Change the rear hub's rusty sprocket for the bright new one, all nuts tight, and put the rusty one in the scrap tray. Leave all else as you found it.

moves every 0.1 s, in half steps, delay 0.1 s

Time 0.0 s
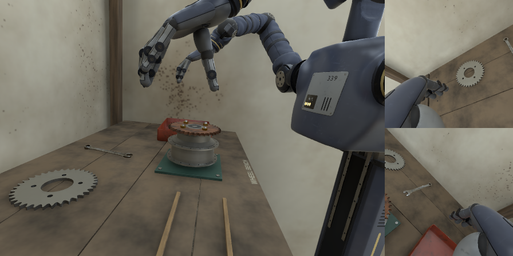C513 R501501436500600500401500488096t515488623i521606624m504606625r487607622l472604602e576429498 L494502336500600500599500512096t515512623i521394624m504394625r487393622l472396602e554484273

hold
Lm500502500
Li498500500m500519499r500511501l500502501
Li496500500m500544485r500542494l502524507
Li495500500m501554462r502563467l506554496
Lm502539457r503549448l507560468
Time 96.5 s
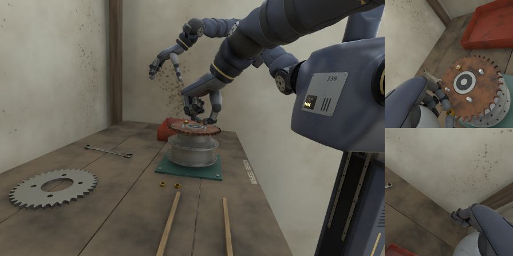C513 R471499454500600500400500510096t515488623i521606624m504606625r487607622l472604602e561437498 L505529365500600500573500432001t518466606i520443608m507455562r490458557l478459551e556471274

L488558439500512500500e530540463
L495574452e520540475
L499586463e514542480
L501590477e502542491
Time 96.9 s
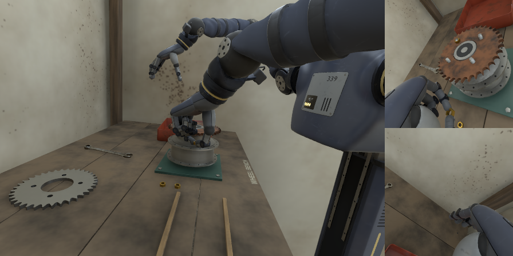C513 R471499454500600500400500510096t515488623i521606624m504606625r487607622l472604602e561437498 L503542353501600500568500426001t518466606i520443608m507455562r490458556l478459551e561480268

L500586487e496538499
L501574496e493534502
L500556500e493524502
L502534501
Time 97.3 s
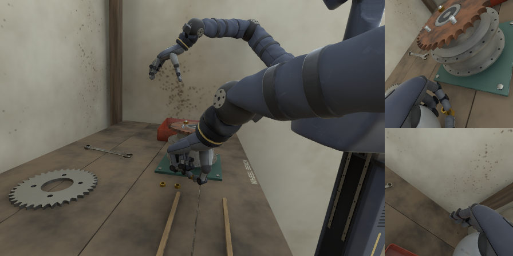C513 R471499454500600500400500510096t515488623i521606624m504606625r487607622l472604602e561437498 L503561350501600500568499426001t518466606i520443608m507455562r490458556l478459551e559487268

L500516500
L500506500
hold
hold
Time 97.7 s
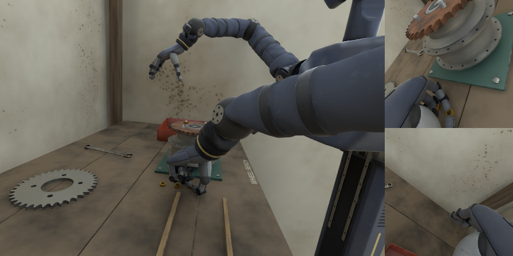C513 R471499454500600500400500510096t515488623i521606624m504606625r487607622l472604602e560437498 L503563350500600500568500426001t518466606i520443608m507455562r490458556l478459551e559488268

Lt501496498i500504498
Lt500500499i500501500
Lt500502500i500499500
L500502500500500500500t500503500i500497500
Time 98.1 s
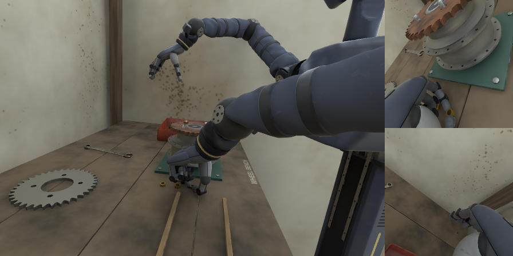C513 R471499454500600500400500510096t515488623i521606624m504606625r487607622l472604602e560437498 L503563350500600500568500426004t518468606i520442608m507455562r490458556l478459551e559488268

Lt500504501i500496500
Lt499505501i499492500m500501503r500501502l500501502
Li498492501m500501507r500503503l501503503
Lt499503500i498494501m500502507r500501506l500501505
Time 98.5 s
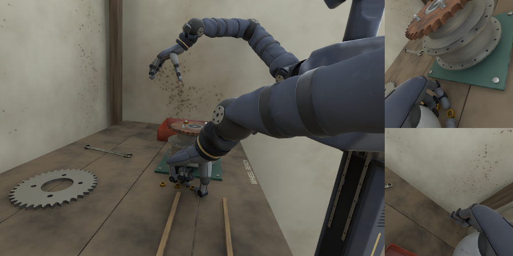C513 R471499454500600500400500510096t515488623i521606624m504606625r487607622l472604602e560437498 L503563351500600500568500426011t517472607i518435607m507457567r490460559l479461554e559488268

L498496499i498496501m500500506r500501504l500501503
L498490499i499498500m500500506r500500506l500500505
L500472500t500496499i500503499m500499503r500500504
L502448501t501493498i502508497m500500499r500499500l501499500
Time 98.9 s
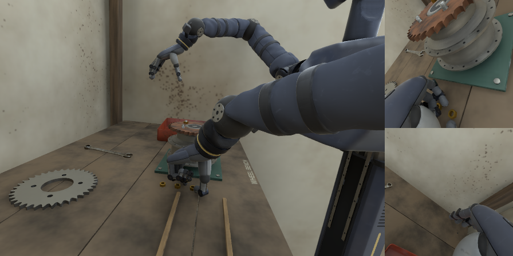C513 R471499454500600500400500510096t515488623i521606624m504606625r487607622l472604602e560437498 L503559350500600500568500426011t517471606i518435607m507457573r490460565l478461559e559487268

L500426503t500498500i500502500m500500501r500500501l501500501
L499410507t500499500i500501500m500500501r500500501
L498404519t500502501i499497501r500500502e501454506
L498408534e489452517
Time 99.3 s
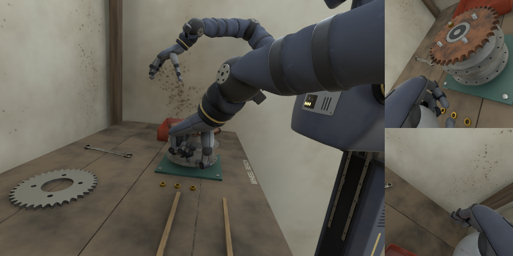C513 R471499454500600500400500510096t515488623i521606624m504606625r487607622l472604602e560437498 L502540353500600500568500427008t517470606i518436607m507457574r490460566l479461560e561479268

L495422550500498500500i500499501e475454531
L492440566500494500500
L488462581500492500500
L483484593500488500500
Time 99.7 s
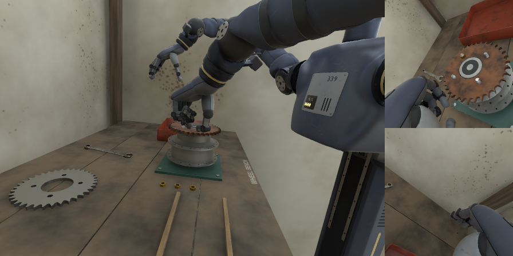C513 R471499454500600500400500510096t515488623i521606624m504606625r487607622l472604602e561437498 L501528366500600500570500429009t518470606i518435608m507457574r490460566l479461560e553470277

L481498598500486500500e437478583
L480502600500486500500e441480591
L482504591500486500500e450486586
L487508575502488501500e462496572
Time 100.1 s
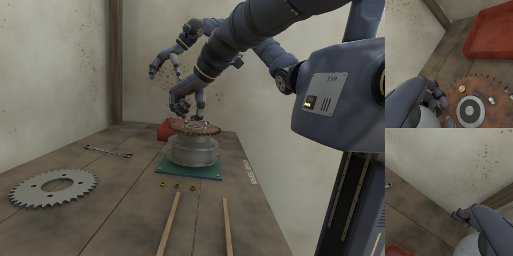C513 R471499454500600500400500510096t515488623i521606624m504606625r487607622l472604602e561437498 L497529388501600500578499437009t518470606i518435608m507457574r490460566l479461560e540466296

L492514550502492501500
L495522525
L498522509
L499516502
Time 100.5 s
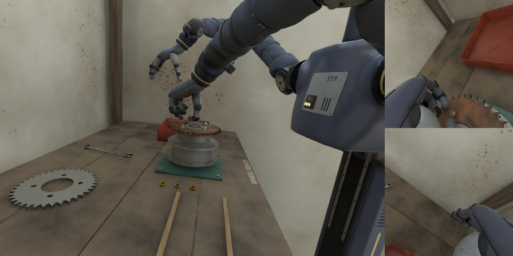C513 R471499454500600500400500510096t515488623i521606624m504606625r487607622l472604602e561437498 L495533395500600500580500440009t518470606i518435608m507457574r490460566l479461560e536468303

L500510500
hold
hold
hold
Lt500495500i500505500
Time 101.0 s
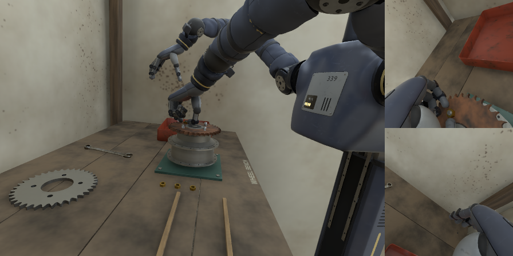C513 R471499454500600500400500510096t515488623i521606624m504606625r487607622l472604602e561437498 L495534395500600500580500440009t518470606i518435608m507457574r490460566l479461560e535469303

hold
Li501505500
L501500498500498500500t500502500i501505500
L500500500t500503500i501505500
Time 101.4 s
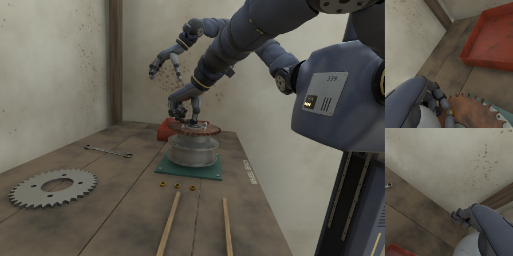C513 R471499454500600500400500510096t515488623i521606624m504606625r487607622l472604602e561437498 L495534395500600500580500440003t518467606i519442609m507457574r490460566l479461560e535469303

Lt500500499i500503498
Lt501492496i501507495m500500498r500500498l500500498
Lt501487494i502511492m500500497r500500497l500500497
L503500497500480500500t502486493i503513492m500500497
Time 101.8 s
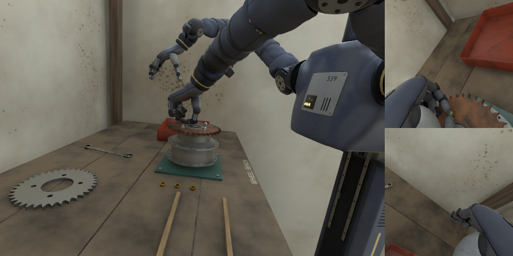C513 R471499454500600500400500510096t515488623i521606624m504606625r487607622l472604602e561437498 L495534395500600500582500442002t518466605i518443608m507457571r490460564l479461557e535469304

L503500497500444500500t502485493i503515491m500500497r500500497l501500497e494480536
L504500498500418500500m500500497r500500497
L503500500500408500500m500500497r500500497l501499498
L503502500500406500500m500500497r500500497l500500498e485484584
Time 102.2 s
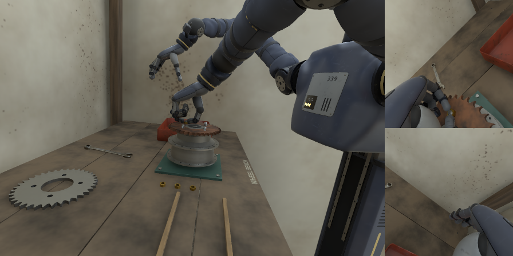C513 R471499454500600500400500510096t515488623i521606624m504606625r487607622l472604602e561437498 L496534395500600501600500490001t517466606i519443608m507456568r490460561l479461555e533465314

L502502501497408500500
L502502501497428500500m500500497r500499497l500500498
L500502500500466500500
hold
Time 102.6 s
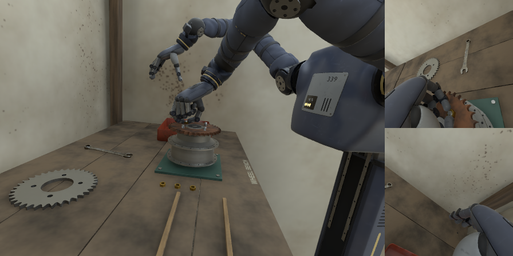C513 R471499454500600500400500510096t515488623i521606624m504606625r487607622l472604602e561437498 L496534395500600500592500539001t517466606i519443608m507456565r491459558l479461552e531464327

Lm500499498r499499499l500499499
hold
Lt501492496i501508495m500499500
Lt500501500i500501500m500501501r501501500l500501501
Lt500502500i500499500
Lt500503500i500497500
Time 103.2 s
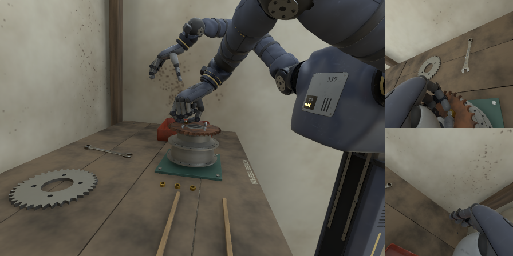C513 R471499454500600500400500510096t515488623i521606624m504606625r487607622l472604602e561437498 L496534395500600500592500539003t516467606i519443608m507456564r491459557l478461552e531464327

Lt500504501i500496500
Li500496500
Lt500502500
Lt501499499
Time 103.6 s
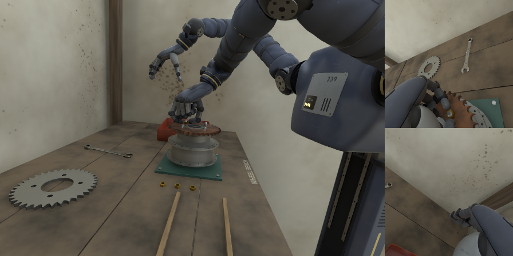C513 R471499454500600500400500510096t515488623i521606624m504606625r487607622l472604602e561437498 L496534395500600500592500539009t516471606i519438608m507456564r491459557l478461552e531464327

L494500498499506502500t500498499
L485498490496516507500
L482498500497524510500
L481500520498526506500
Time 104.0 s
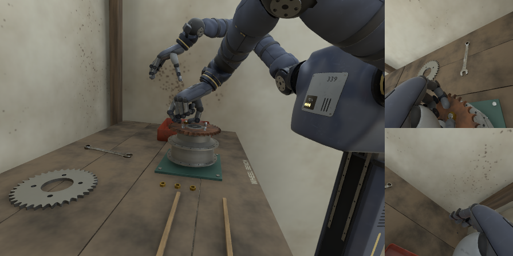C513 R471499454500600500400500510096t515488623i521606624m504606625r487607622l472604602e561437498 L495533395496600499596505529009t516471608i519438608m507456564r491459557l478461552e532464325

L495502522502526501500e501496498
L522502502502526501500t502497498
L535502477500526500500
L525500461500526500500i499499500m500500504r499500503l501500502
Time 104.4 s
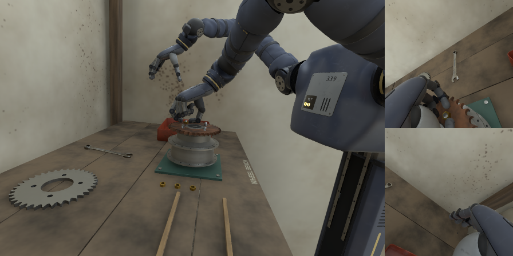C513 R470500455500600500400500510096t515488623i521606624m504606625r487607622l472604602e560437498 L498534394494600499600506507008t517469606i519435609m507457564r491459557l478461552e533462320

L499500470501528498500m500500505l500500503
L467500502501528498500t500501501r500500503l500500502
L460500529500526500500m500500503r500500502l500500502
L482500547500526500500m500500504r500500502l501501502e495502519
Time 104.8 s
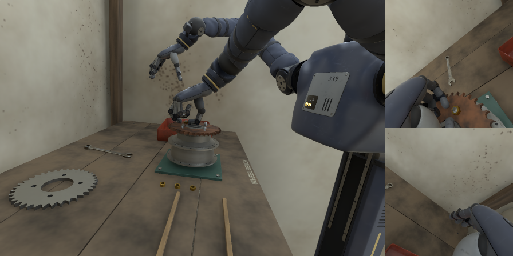C513 R471499454500600500400500510096t515488623i521606624m504606625r487607622l472604602e561437498 L494534394495600500599505489009t514470607i518437608m507457569r490459561l478461555e533464314

L509500530502526501500t504499499r500500502l500500502
L528502500502528501500t507497498r500500502l500500502
L526502472500528500500t506497498r500500502
L506500455500526500500t502499500m500500501r500500502l501500502
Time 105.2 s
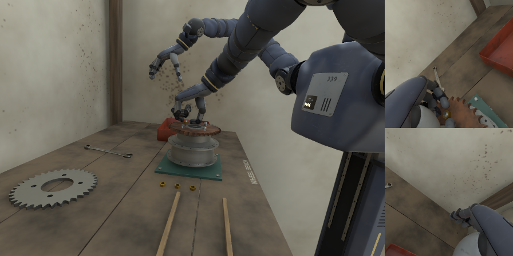C513 R470500455500600500400500510096t515488623i521606624m504606625r487607622l472604602e561437498 L497534395495600502594506468008t518469606i518435609m507457572r490459563l478461558e535464308

L486500470500526500500t500501500i500502499r500500502
L471502513501526498500t499501500
L477500543500526500500e488504527
L502500551500526500500m499500501
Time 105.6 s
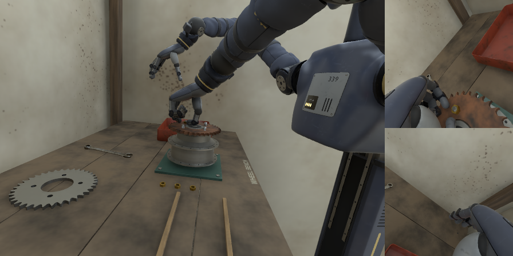C513 R471499454500600500400500509096t515488623i521606624m504606625r487607622l472604602e561437498 L494533396495600502585505448010t514472608i518437608m507457573r490459565l479461559e536466306

L521500525500526500500
L524502486500528500500t504497498
L509502458500526500500
L487500453501526498500r500500501
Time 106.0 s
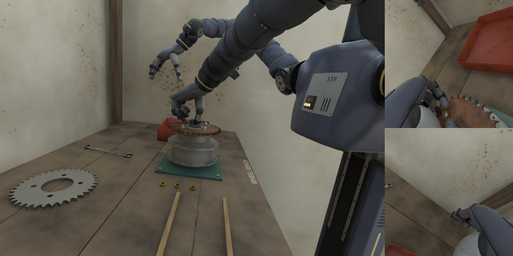C513 R471500455500600500400500510096t515488623i521606624m504606625r487607622l472604602e561438498 L496533393496600503572505431009t518469606i518434608m506457574r490459565l479461559e538467300

L477502478501520498500e506506484
L480502525e487500525
L495500550500502500500
L516500547
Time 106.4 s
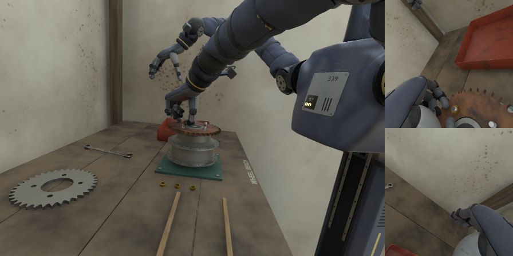C513 R471499454500600500400500510096t515488623i521606624m504606625r487607622l472604602e561437498 L493534396497600504568505427009t516470607i518437608m506457574r490459566l479461559e536467302

L527500517
L527500483
L508500462t505498499
R500500503 L485500459t502500500
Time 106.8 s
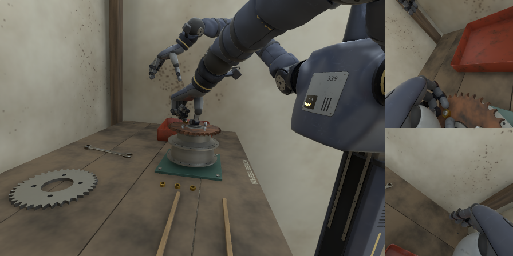C513 R471499455500600500400500510096t515488623i521606624m504606625r487607622l472604602e561437498 L497533394496600504567506426008t518469606i518434608m506457574r490459566l479461559e538467299

R500500497 L475504480t500500501
L479506519e486498533
L495500547
R499500504 L516500547t499501500
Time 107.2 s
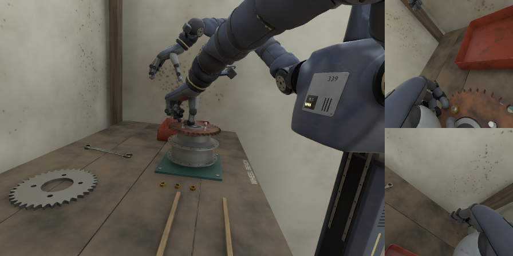C513 R471499454500600500400500510096t515488623i521606624m504606625r487607622l472604602e561437498 L493534396497600504568505427010t516471607i518437608m506457574r490459566l479461559e536467302

L526500519t502498499
L525502482t505497498
L506502455
L486500455
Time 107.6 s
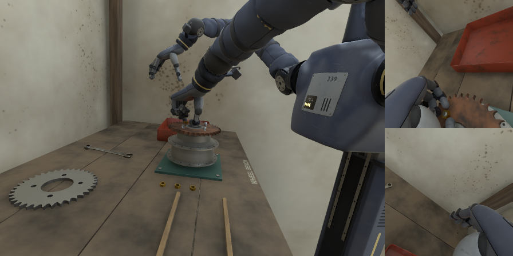C513 R471499455500600500400500510096t515488623i521606624m504606625r487607622l472604602e561437498 L497534394496600504567506426009t518469606i518434609m506457574r490459566l479461559e538467299

L477502465
L488502483t499500501i500504499
Li500501500
hold
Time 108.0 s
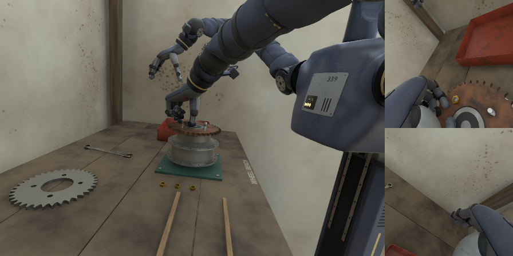C513 R471499454500600500400500510096t515488623i521606624m504606625r487607622l472604602e560437498 L494534390497600504568505427007t518469606i518437608m506457574r490459566l479461559e539468296

hold
hold
L492502525e488494527
L489502551e478494549
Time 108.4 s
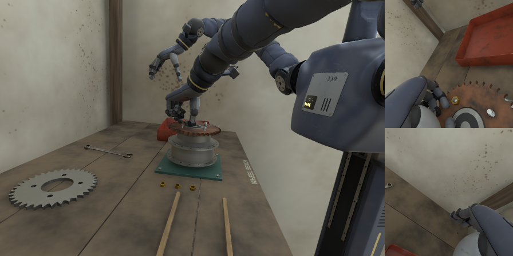C513 R471499454500600500400500510096t515488623i521606624m504606625r487607622l472604602e560437498 L493534393497600504568505427007t517469606i518437608m506457574r490459566l479461559e538467298

L506502552
L523500535
L527502499t505498499
L520502470
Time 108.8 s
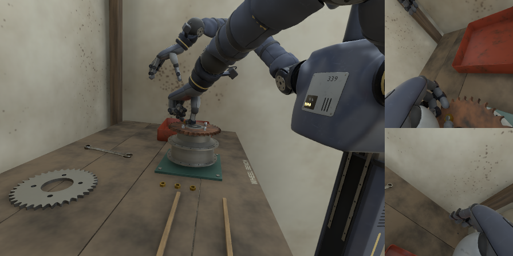C513 R471499453500600500400500509096t515488623i521606624m504606625r487607622l472604602e560437498 L497534397497600505568506426008t516469607i518437608m506457574r490459566l479461559e537467302

R501500506 L496502458t504499500
R501500498 L478502464t501500500
L476504498t499500500e494500513
L484502536i500503499e483496540
